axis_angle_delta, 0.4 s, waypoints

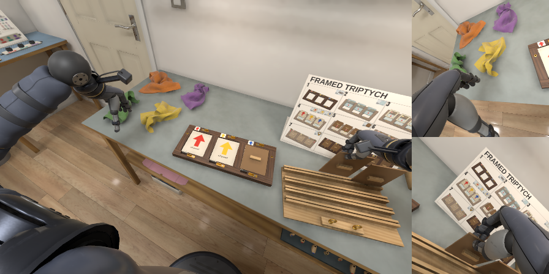R 576 -289 172, 17 2 -98, 98 10 18, 0, tips 15 38 124, 24 53 125, 6 53 125, -9 41 58, -22 41 52. L 423 436 227, -14 -6 -99, -90 -40 15, 96, tips 15 12 123, 21 -106 124, 4 -106 125, -13 -107 122, -28 -104 102. Base. Camera 123 27 613, 62 23 -75, 35 -94 0

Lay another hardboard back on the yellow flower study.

right position: -3.0 8.1 1.7; rotation: -0.24 0.82 -0.53 11.6; thumb: 0.1 1.2 -0.4; index: -0.2 -0.6 -0.2; middle: -0.1 -0.6 -0.3; ring: -0.1 0.1 -0.1; little: 0.0 0.1 -0.1
left position: 0.0 0.0 0.0
base: 0.0 0.0 0.0
